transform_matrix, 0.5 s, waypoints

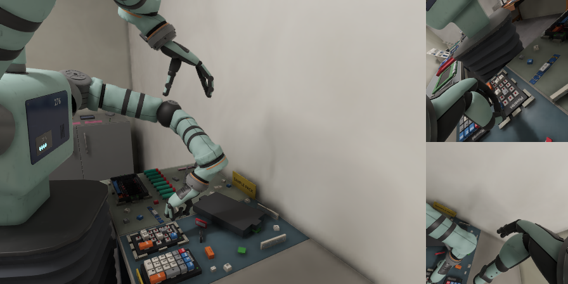R 405 3 1225, 0 0 -100, 100 0 0, 81, tips 13 -10 103, 18 89 104, 3 90 105. L 381 32 862, 3 15 -99, 92 38 9, 0, tips 15 -34 86, 16 -46 86, 6 -36 59. Base. Camera 390 -612 1297, 12 95 -30, 99 -12 2
right matrix: 0.000 1.000 0.000 0.405 1.000 0.000 0.000 0.003 0.000 0.000 -1.000 1.225; gripper: 0.081; thumb: 0.013 -0.010 0.103; index: 0.018 0.089 0.104; middle: 0.003 0.090 0.105
left matrix: -0.384 0.923 0.034 0.381 0.914 0.375 0.153 0.032 0.128 0.090 -0.988 0.862; gripper: 0.000; thumb: 0.015 -0.034 0.086; index: 0.016 -0.046 0.086; middle: 0.006 -0.036 0.059
base: 0.000 0.000 0.000

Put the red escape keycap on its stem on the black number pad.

right matrix: 0.000 1.000 -0.002 0.405 1.000 0.000 0.000 0.005 0.000 -0.002 -1.000 1.225
left matrix: -0.365 0.931 0.002 0.303 0.931 0.365 0.012 0.207 0.010 0.007 -1.000 0.852; gripper: 0.011; thumb: 0.014 -0.023 0.091; index: 0.014 -0.056 0.091; middle: 0.006 -0.036 0.062
